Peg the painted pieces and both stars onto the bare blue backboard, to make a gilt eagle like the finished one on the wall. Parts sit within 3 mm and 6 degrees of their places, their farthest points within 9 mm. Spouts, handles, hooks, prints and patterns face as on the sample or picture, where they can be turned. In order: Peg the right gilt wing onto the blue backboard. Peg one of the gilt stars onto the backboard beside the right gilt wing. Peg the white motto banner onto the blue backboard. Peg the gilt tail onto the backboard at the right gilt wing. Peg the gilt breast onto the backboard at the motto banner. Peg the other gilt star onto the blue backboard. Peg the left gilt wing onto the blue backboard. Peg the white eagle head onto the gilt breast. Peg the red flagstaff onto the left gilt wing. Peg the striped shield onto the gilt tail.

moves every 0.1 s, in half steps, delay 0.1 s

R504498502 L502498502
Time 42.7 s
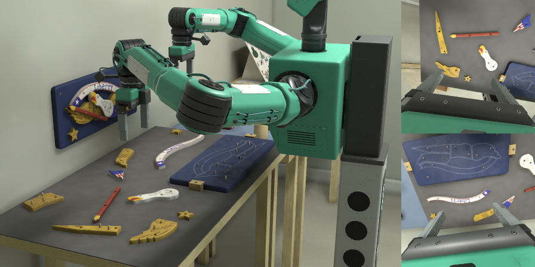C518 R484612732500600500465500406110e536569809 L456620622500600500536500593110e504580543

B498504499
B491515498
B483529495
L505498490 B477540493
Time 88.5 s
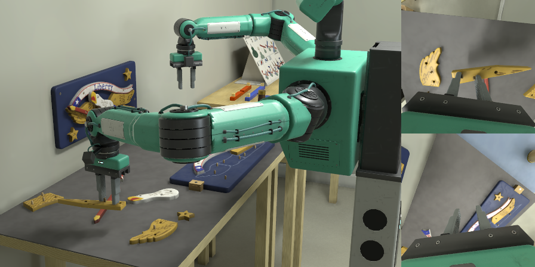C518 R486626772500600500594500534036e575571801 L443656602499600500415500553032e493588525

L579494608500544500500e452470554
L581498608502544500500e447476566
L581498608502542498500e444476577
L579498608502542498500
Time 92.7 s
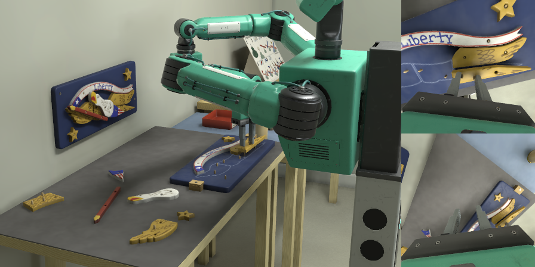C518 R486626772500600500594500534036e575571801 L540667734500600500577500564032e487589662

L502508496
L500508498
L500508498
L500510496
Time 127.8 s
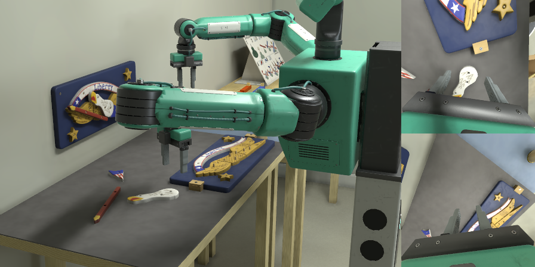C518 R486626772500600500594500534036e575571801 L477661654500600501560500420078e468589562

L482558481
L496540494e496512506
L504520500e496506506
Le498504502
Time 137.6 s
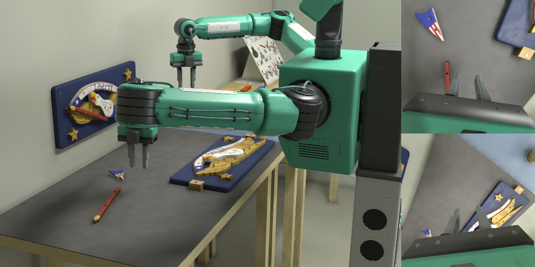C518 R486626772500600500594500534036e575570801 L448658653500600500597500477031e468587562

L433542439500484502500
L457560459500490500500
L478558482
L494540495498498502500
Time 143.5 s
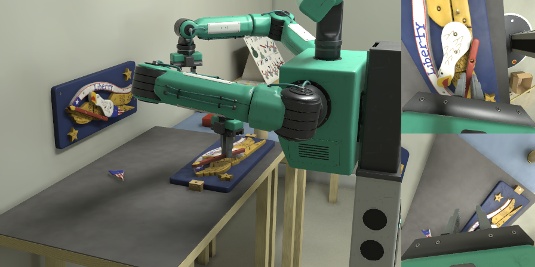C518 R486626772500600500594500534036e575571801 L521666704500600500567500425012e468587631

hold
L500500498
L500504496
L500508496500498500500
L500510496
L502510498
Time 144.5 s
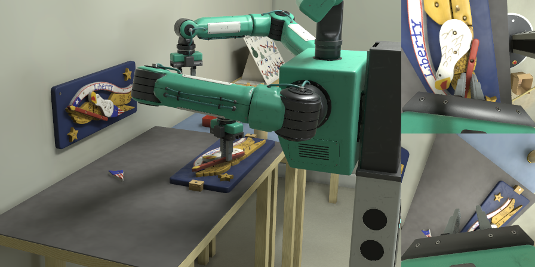C518 R486626772500600500594500534036e575571801 L521669703500600500567500426012e468590631

L500514496
L500516496
L500516496
L500514498
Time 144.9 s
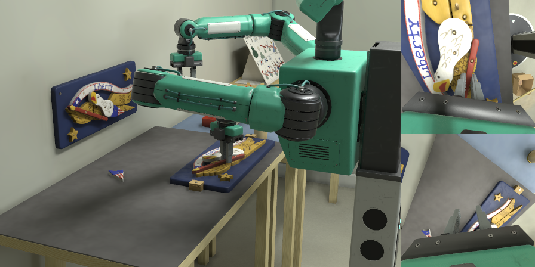C518 R486626772500600500594500534036e575571801 L521671703500600501567500426012e468591631

hold
hold
hold
R493502487500500500524 L500506496
R482510471 L500500496500500500510
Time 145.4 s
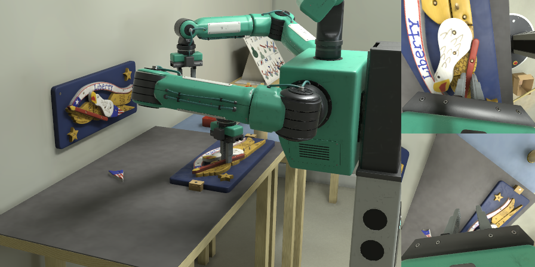C518 R486626772500600500594500534038e574571801 L521671703500600500567500426012e468591631

R465520445 L500498496
R451528420 L500496496
R440536403 L502484498
R433540395 L502466498
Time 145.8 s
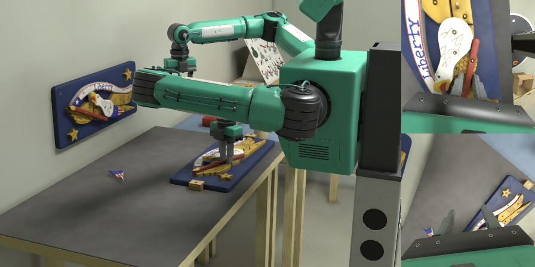C518 R477631760500600500594500534060e561572794 L521671703500600500567500426022e468590630

R431542393e405512438 L502438496
R433542391e406512429 L497412490
R433542391 L492392477
R433544391 L486386457e497436442
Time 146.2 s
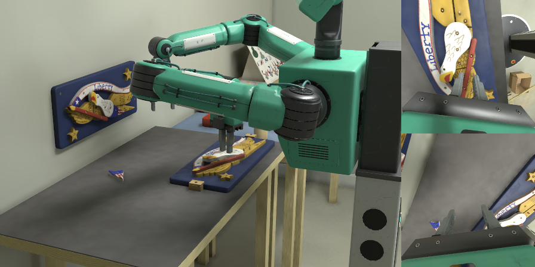C518 R463640738501600500594499534060e541574780 L521656702500600500567500426022e468581626

R431542391 L477396434
R431542391 L469414414
R431542391498502500500 L462436397
R431544395 L459454387e495488366
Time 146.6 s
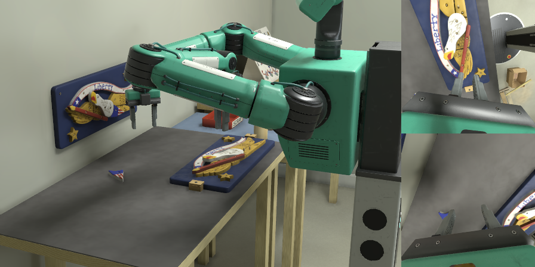C518 R447650715500600500594499534060e524581760 L515636688500600501567500426022e466571605

R436550403 L456466383e505494359
R445560412 L456474381498500502500
R461572435 L456478381
R475576460 L456478383498500500500
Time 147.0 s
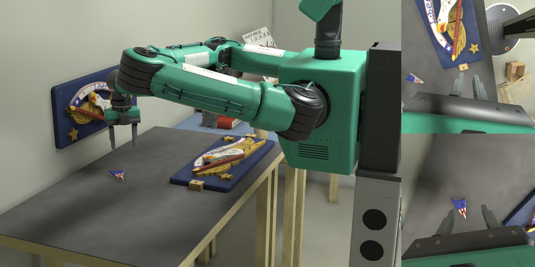C518 R434662695501600500594499533060e514592739 L505629663500600501567501426022e468571574

R489564485 L461480395e539524366
R498544498 L466482408e543522386
R502518504 L479488436e534518423
R504504504 L487492461e522512454
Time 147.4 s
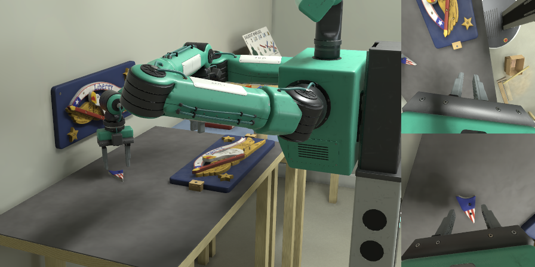C518 R431674691500600500594500533060e512599734 L496625641500600501567501426022e476576549

L495496482
hold
hold
hold
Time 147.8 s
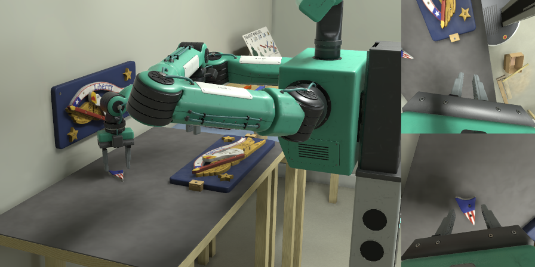C518 R431674691500600500594500533060e512599735 L495624638500600500567500426022e478576546

hold
hold
L504498504
L504498506
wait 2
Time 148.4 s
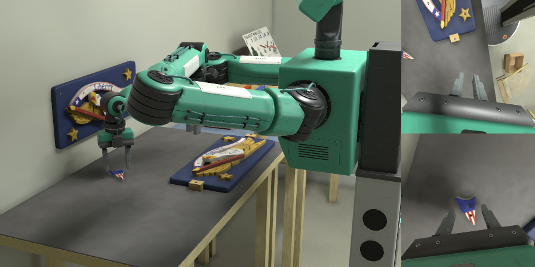C518 R431674691500600500594500533060e512599735 L495624638500600500567500426022e478576547

hold
R502508502500500500495
R502520502
R502526502
R502524502
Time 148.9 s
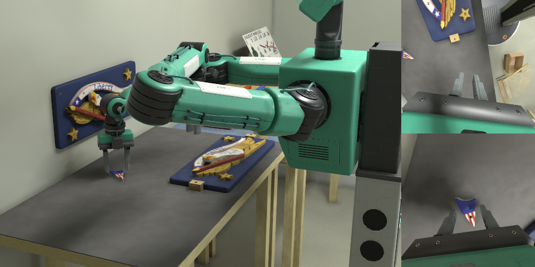C518 R431677692500600500594500533055e512601734 L495624638500600500567500426022e478576547

R502514502
hold
hold
hold
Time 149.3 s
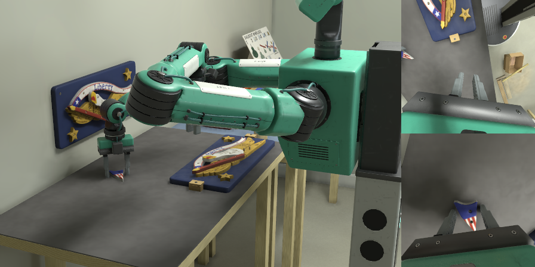C518 R431680692500600500594500533055e512602733 L495624638500600500567500426022e478576547

R504498500500500500460
R504498500500500500460
R504498502500500502460
R502498502500498502490
R502490502500500500490
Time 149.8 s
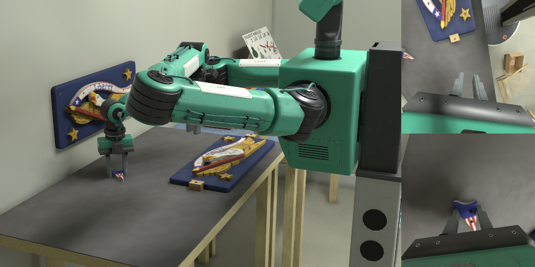C518 R431680692500600500594500533039e512602734 L495624638500600500567500426022e478576547

R504476500500500500490
R506450502500498500500
R510420505500496500500
R533410513500484500500
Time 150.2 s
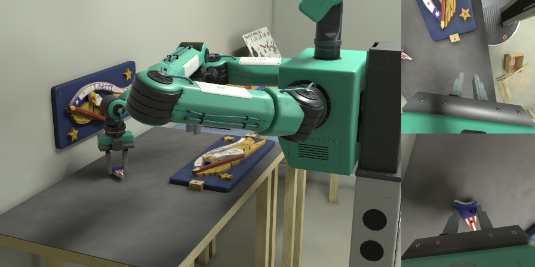C518 R432673692500600500594500535039e513596736 L495624638500600500567500426022e478576547

R568420527500464500500
R602446540500448500500
R618472547500440500500
R624490548500434498500e559474606
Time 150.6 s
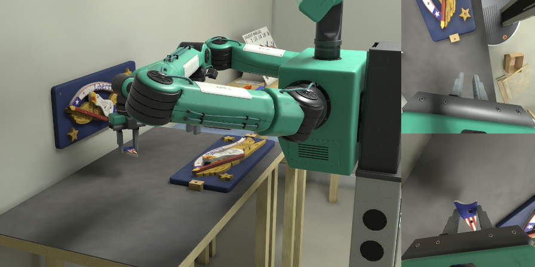C518 R447659697499600501581500559039e522585757 L495624638500600500567500426022e478576547

R626494548500432498500e562480597
R626496548500434498500e566486591
R628496548500434498500e571492589
R628496550500432498500e575494582 L504498502
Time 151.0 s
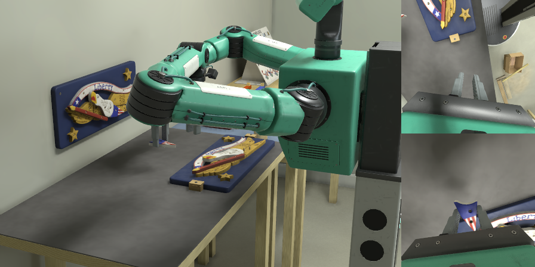C518 R473658707499600500544500590039e536580777 L495624638500600500567500426022e478576547

R626496550500432498500e581496580
R626498550500434498500e584498573
R626496548500434498500
R628498548500432498500
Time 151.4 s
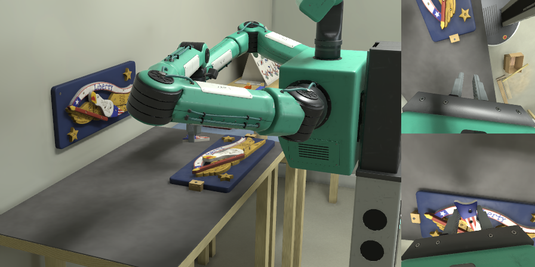C518 R499657717499600500497500600039e555579793 L495624638500600500567500426022e478576547

R628498548500432500500
R624498548500434500500
R620500546502436498500e606510546
R604516540502446498500e595516536
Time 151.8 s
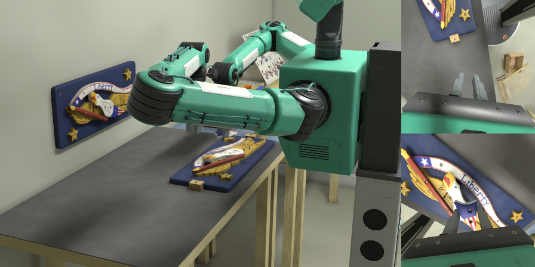C518 R525656727499600500451500587039e578582805 L495624638500600500567500426022e478576547

R577538528500460498500e568528525
R545548516500476498500
R521544506
R506530502
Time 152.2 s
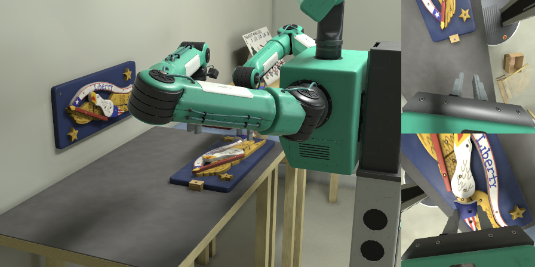C518 R539664732500600500430500572039e587587808 L496624638500600500567500426022e478576547

hold
R502500498500498500500
R502498498
hold
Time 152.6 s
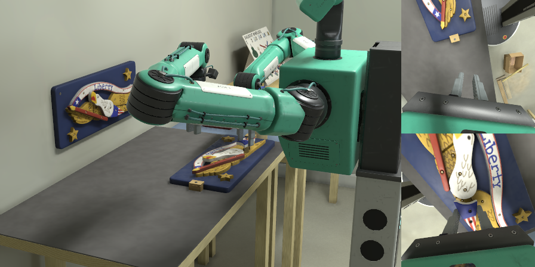C518 R539666732500600500430500571039e587588808 L495624638500600500567500426022e477576547

R502500498
R506504496500498500500
R505506494500496500500
R504508494
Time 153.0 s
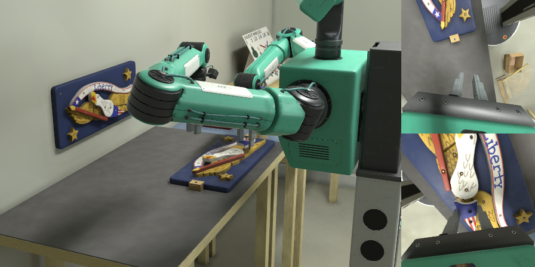C518 R540667731500600500429500570039e586589808 L495624638500600500567500426022e477576547

R502510498
R502510500
R502508500
R502508500
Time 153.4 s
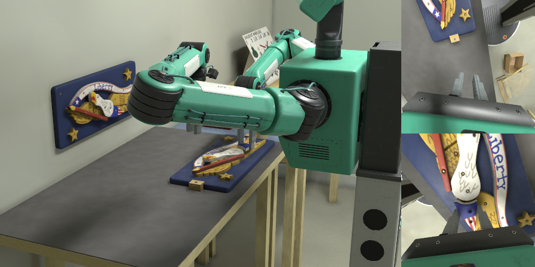C518 R540670731500600500428500570039e586590808 L495624638500600500567500426022e478576547

R502510498
R502510498
R502512500
R502514500
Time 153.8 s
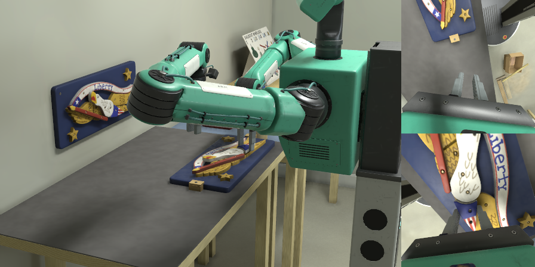C518 R540671731500600500428500570039e585591808 L495624638500600500567500426022e477576547

R502514500
R502516498
R502518498
R502518498
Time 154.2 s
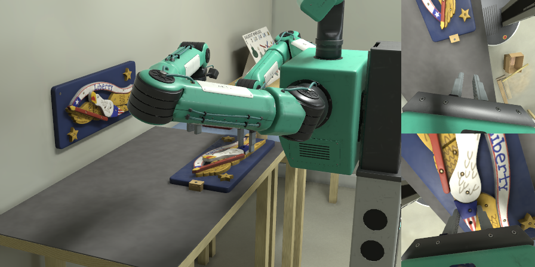C518 R540672731500600500428500570039e585591808 L496624638500600500567500426022e477576547

hold
hold
hold
R502506498
R502500498500500500510
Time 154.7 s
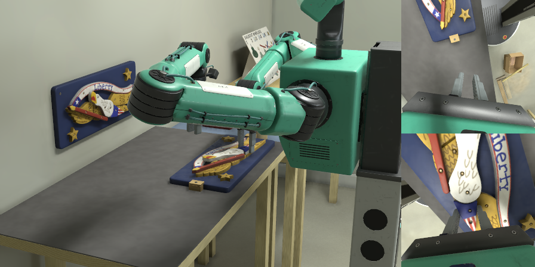C518 R540672731500600500428500570038e585592808 L496624638500600500567500426022e477576547

R502498498
hold
hold
R502496498
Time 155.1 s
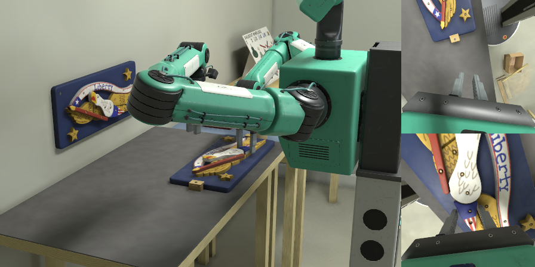C518 R540672731500600500428500570048e585592808 L495624638500600500567500426022e478576547

R502490500
R502482500e502482500
R506478505e512484501
R511478513502500500460
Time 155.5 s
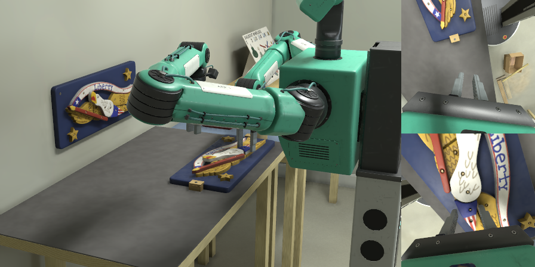C518 R540670731500600500428500570048e586589808 L495624638500600500567500426022e478576547

R513486517500500500460
R511494515500500500464
R509500509
hold
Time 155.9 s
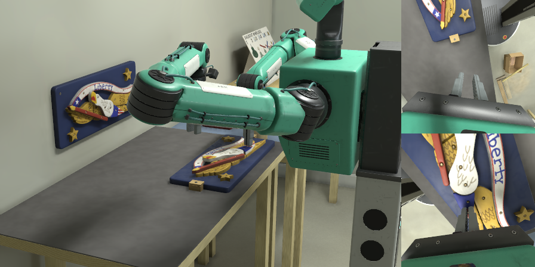C518 R542668734500600500428500570000e592589810 L496624638500600500567500426022e478576547

hold
hold
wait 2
R500500498
hold
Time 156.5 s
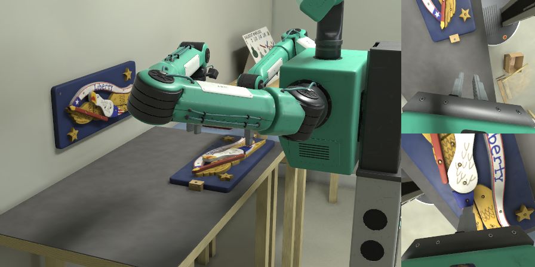C518 R542668735500600500428500570000e592589810 L495624638500600500567500426022e478576547

hold
hold
R502500498
R502504498
R502508500
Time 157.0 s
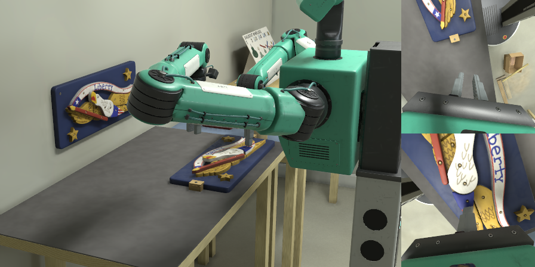C518 R542669734500600500428500570000e591590809 L495624638500600500567500426022e477576547

R502510500
R502510500
R502510500
R500514500
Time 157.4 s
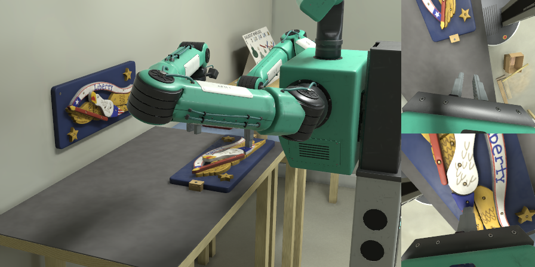C518 R542670734500600500428500570000e591590810 L496624638500600500567500426022e477576547

R500518500
R502520500
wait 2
R502510500
R502500500
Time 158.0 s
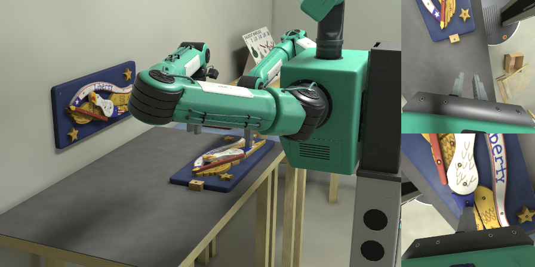C518 R542670734500600500428500570000e591591810 L496624638500600500567500426022e477576547

R502498500
R502496498
R502486498
R502470498
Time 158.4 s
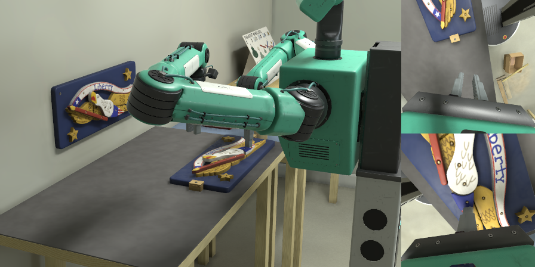C518 R542669734500600500428500570000e591590810 L495624638500600500567500426022e478576547

R500446500e512470501
R494424500500502500540e510456495
R472408500500512500540
R446404498500522500540
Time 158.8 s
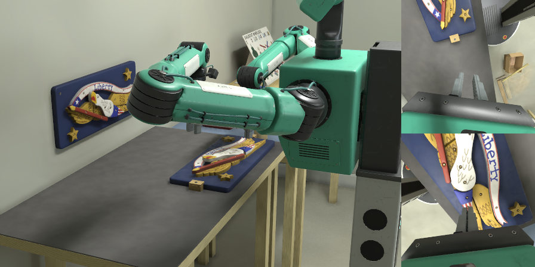C518 R541657735500600500429500571023e593582809 L496624638500600500567500426022e478576547

R422416500500530500540
R406432502500536500540
R398448502500540500536e434464473
R398458502500540500500e433464469
